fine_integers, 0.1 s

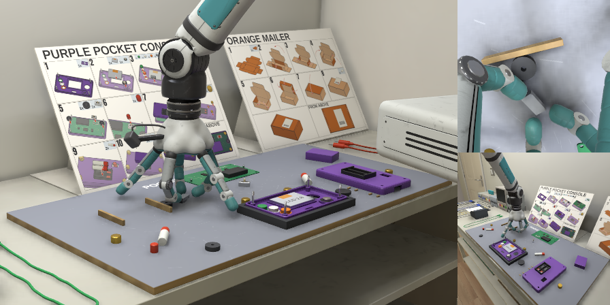R 520 350 19, 0 0 -100, 62 -78 0, 33, tips 0 -25 132, 108 -35 133, 14 20 133, -15 20 133, -112 -36 130. Base. Camera -617 859 424, 86 -45 -25, -46 -89 2
52011,34977,1920,-29645,-10327,58,3324,0,-2453,13242,10834,-3515,13330,1435,1978,13271,-1474,2007,13251,-11238,-3644,12952,0,0,0

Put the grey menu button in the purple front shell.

52009,34980,1929,-29644,-10328,59,2393,0,-1956,13241,11327,-3712,12935,1131,1569,13270,-1175,1607,13251,-11171,-3614,12994,-12,11,-1
